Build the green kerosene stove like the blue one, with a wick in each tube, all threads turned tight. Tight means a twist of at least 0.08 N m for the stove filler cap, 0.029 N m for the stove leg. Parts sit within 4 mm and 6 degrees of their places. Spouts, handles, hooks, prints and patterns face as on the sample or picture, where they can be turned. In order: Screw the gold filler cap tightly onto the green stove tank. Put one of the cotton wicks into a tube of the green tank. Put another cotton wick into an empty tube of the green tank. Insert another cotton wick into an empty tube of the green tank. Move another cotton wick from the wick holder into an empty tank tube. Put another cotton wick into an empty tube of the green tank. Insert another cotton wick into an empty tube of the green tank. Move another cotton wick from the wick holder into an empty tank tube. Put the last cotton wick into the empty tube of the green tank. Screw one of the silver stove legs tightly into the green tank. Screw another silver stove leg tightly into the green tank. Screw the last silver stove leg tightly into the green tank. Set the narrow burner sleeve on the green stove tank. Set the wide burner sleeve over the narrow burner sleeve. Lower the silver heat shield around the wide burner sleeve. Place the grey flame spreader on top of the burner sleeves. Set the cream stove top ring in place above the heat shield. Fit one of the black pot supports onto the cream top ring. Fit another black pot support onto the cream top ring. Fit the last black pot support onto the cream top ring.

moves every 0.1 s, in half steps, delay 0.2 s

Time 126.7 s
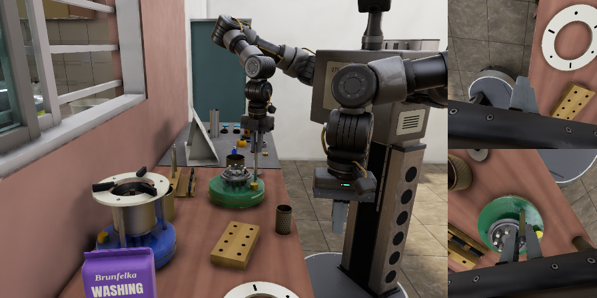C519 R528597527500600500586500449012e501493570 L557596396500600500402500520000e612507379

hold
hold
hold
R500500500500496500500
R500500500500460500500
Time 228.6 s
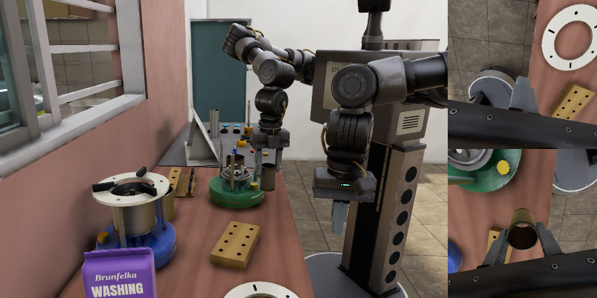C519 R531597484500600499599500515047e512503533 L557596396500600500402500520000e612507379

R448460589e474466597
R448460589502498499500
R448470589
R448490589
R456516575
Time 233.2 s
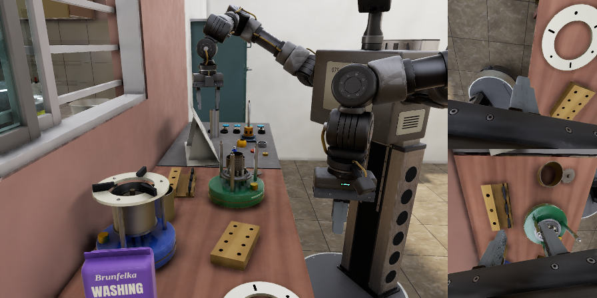C519 R483563554501600500599499517056e510481608 L558596396500600500402500520000e612507379

hold
hold
hold
B500500494
B500500483
B500500469
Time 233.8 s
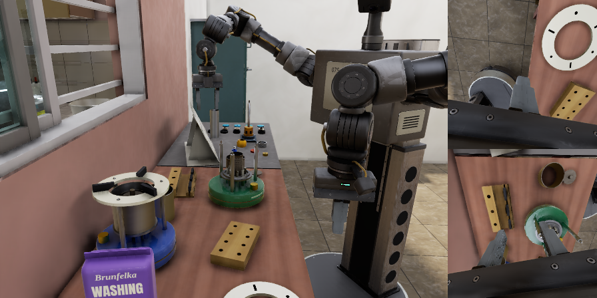C519 R483564554500600500599500517056e510481608 L558596396500600500402500520000e612507379

R500502504 L498498504 B500500457
B500500446
R501500504500502500500 B500500437
R500500503 L498500501 B500500431
L498500501 B500500426
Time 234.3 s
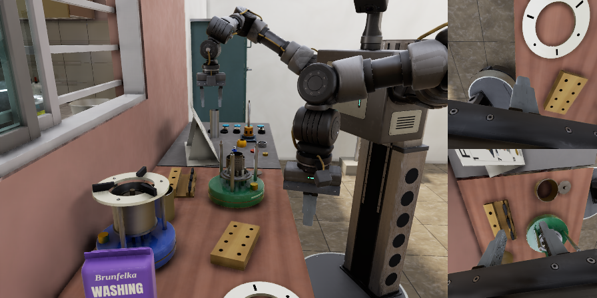C519 R487564572500600500600500505056e520481623 L541596406500600500405500532000e594507383

B500500422
R501500501 B500500421
B500500422
B500500425
B500500431
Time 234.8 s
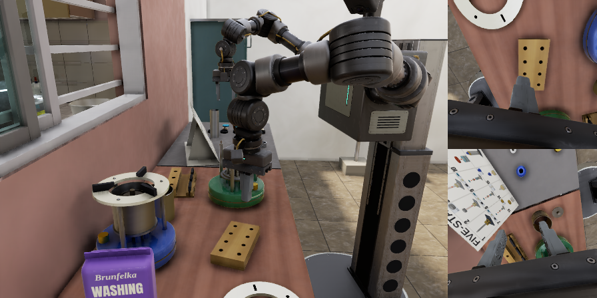C519 R503564610500600500597500477056e548481650 L510596435500600500417500556000e554507399

B500500439
B500500448
R499498497 L501500498 B500500458
B500500470
L501500496 B500500483
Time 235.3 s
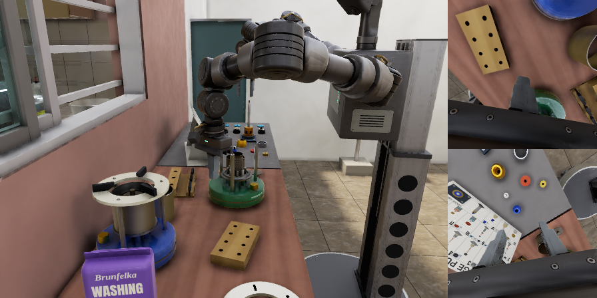C519 R525564639500600500589500454056e579481666 L490596467500600500433500574000e524507421

R498500495 L502500494
hold
hold
hold
R501500503
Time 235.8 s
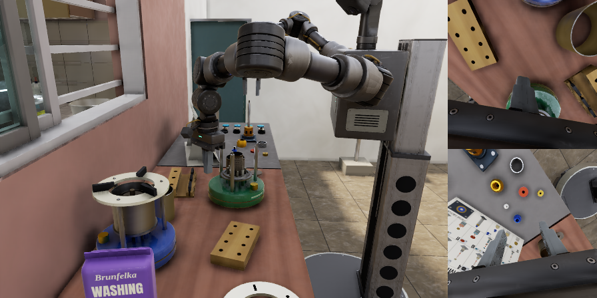C519 R531564644500600500586500449056e587481669 L487596475500600500438500578000e518507427

hold
hold
hold
L498490518500502500540
L494482540500502500540
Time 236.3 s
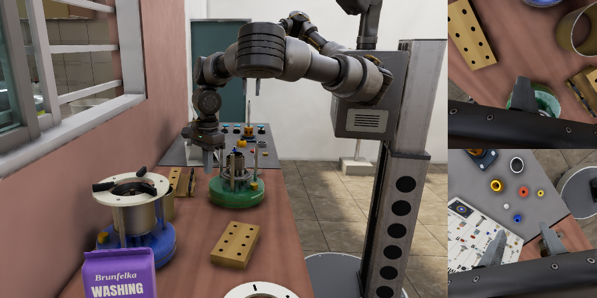C519 R531564644500600500586500449056e587481669 L487596475500600500438500578000e518507427

L490482573500504500540
L487490597500504500540
L491496611500504500540e465486596
L497498611500506500540e473474603
L508496611500506500540e480476601
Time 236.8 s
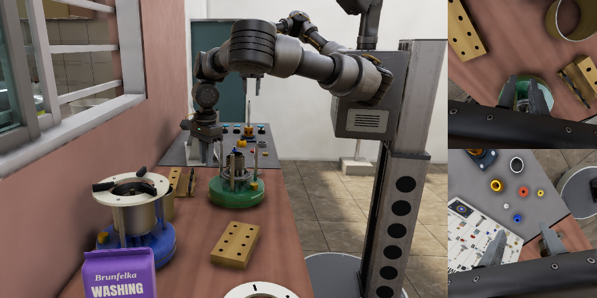C519 R531564644500600500586500449056e587481669 L485593489500600500440500580028e513505439

L519496610500506500539e484488596
L528498609500506500500e487496593
L531500606502506501500
L535500605502504501500
L540498605500504500500
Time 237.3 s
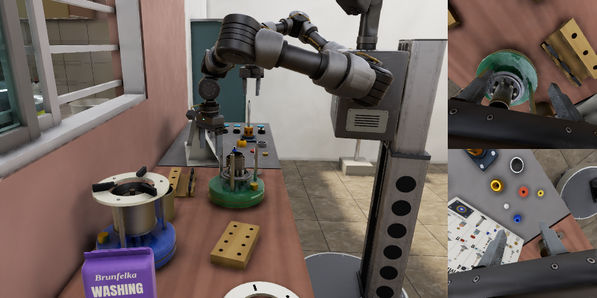C519 R531564644500600500586500449056e587481669 L488593518500600499444501583095e507501465

L542498604500506500500
L543498606502506501500
L544500604502506501500e517500597
L545502601500506500500
L544514598500506500500
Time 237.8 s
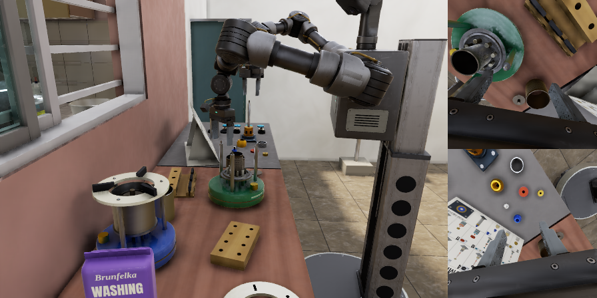C519 R531564645500600500586500449056e587481669 L498592546500600500448500585095e508503489

L541532595500506500500
L534558580
L526578560502504501500
L514580532
L506570513
